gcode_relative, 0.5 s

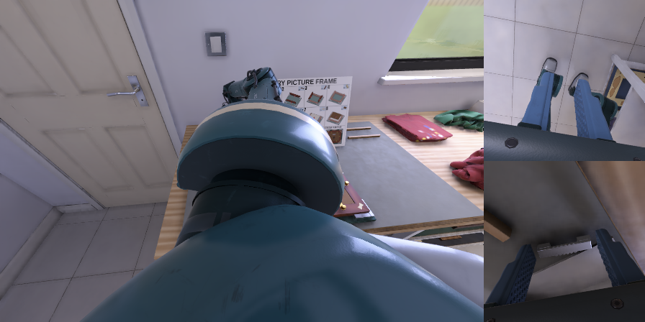R 149 -771 853, -34 3 -94, -10 -100 0, 63. L 393 189 920, 0 1 -100, 24 -97 -1, 23. Base. Head -79 45. Camera 44 -80 1325, 13 -70 -70, -98 -18 0

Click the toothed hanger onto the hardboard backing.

T1 G91 G1 X-0.3 Y0.2 Z-0.5 A0.0 B0.0 C0.0 S21.5
